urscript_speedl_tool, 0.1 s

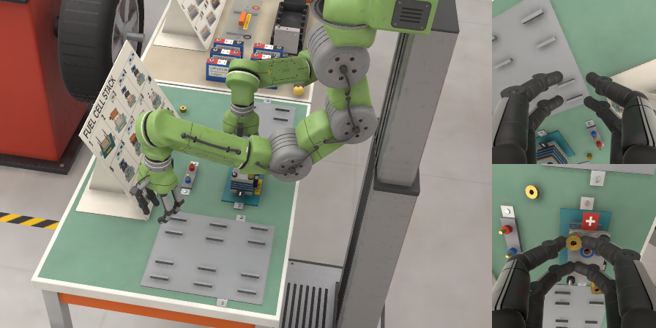R 41 1204 1357, 0 100 0, 100 0 -6, 14, tips 18 -15 147, 18 15 146, -18 6 143, -18 -6 143. L -151 1188 1127, -3 100 -1, -83 -2 56, 28, tips 18 22 147, 18 -22 147, -18 -22 147, -18 22 146. Base. Camera 1296, 3 67 74, 100 -5 0

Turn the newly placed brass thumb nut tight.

speedl(in_tool([-0.004, -0.041, -0.008, 0.01, 0.00, 2.06]), a=5) # right
rq_move(255) # right
set_thumb([0.000, 0.000, 0.000]) # right
set_index([0.000, 0.013, 0.002]) # right
set_middle([0.000, 0.011, 0.001]) # right
set_ring([0.000, -0.010, 0.000]) # right
speedl(in_tool([0.000, 0.000, 0.000, 0.00, 0.00, 0.00]), a=5) # left
rq_move(198) # left
set_thumb([0.000, 0.000, 0.000]) # left
set_index([0.000, 0.000, 0.000]) # left
set_middle([0.000, 0.000, 0.000]) # left
set_ring([0.000, 0.000, 0.000]) # left
set_base([0.000, 0.000, 0.00])
